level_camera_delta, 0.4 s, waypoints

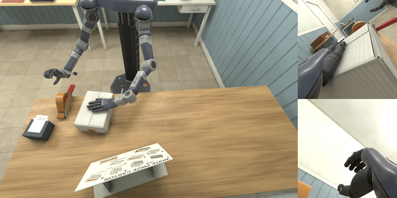R -664 814 671, 7 -12 -99, -1 -99 12, 44, tips 15 17 124, 21 76 125, 4 76 125, -13 77 121, -27 79 110. L -291 898 494, -46 88 -7, 87 47 14, 29, tips 50 -105 75, 27 -146 94, 4 -154 102, -18 -145 97, -40 -124 84. Base. Camera 1745, 3 84 54, 100 -3 0

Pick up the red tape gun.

R499542499500500500499t500500500i500500500m500500500r501500500l500500500 L500505500500500499501t503501500i500500499m500502502r501502502l500500500 B500500500
